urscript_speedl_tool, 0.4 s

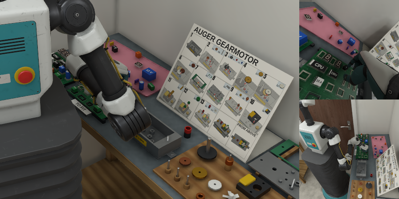R -65 985 1446, 0 100 0, 77 0 64, 14, tips 15 27 124, 15 67 125, 6 44 73, -10 40 65, -21 39 59. Base. Camera 1039, 4 58 81, 100 -6 0

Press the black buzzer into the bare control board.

speedl(in_tool([-0.004, -0.006, 0.031, 0.01, -0.03, 0.00]), a=5)
rq_move(219)
set_thumb([0.000, 0.000, 0.000])
set_index([0.000, 0.000, 0.000])
set_middle([0.000, 0.000, 0.003])
set_ring([0.000, 0.000, 0.000])
set_little([0.000, 0.000, 0.000])
set_base([0.000, 0.000, 0.000])
